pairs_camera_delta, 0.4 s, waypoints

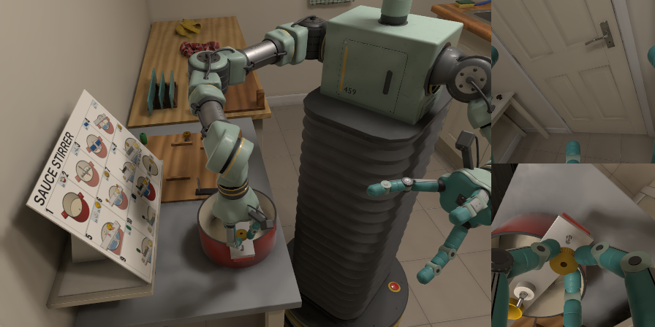R -14 163 802, 6 75 66, -97 21 -14, 20, tips 0 -23 146, 10 5 142, -18 10 146. L 242 91 509, -88 37 -30, -47 -59 65, 142, tips 0 82 147, 71 -41 147, -71 -41 147. Base. Camera 788, -3 -78 -62

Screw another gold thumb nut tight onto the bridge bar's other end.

R: position x=+3 y=+14 z=+8 rotation rx=+0.2 ry=-0.6 rz=-0.1 grip=-15 thumb thumb_x=+0 thumb_y=+13 thumb_z=-5 index index_x=-1 index_y=-1 index_z=+0 middle middle_x=+12 middle_y=-15 middle_z=-8 | L: position x=+0 y=+0 z=+0 rotation rx=-0.1 ry=+0.0 rz=+0.0 | base forward=+0 left=+0 turn_left=+0.0
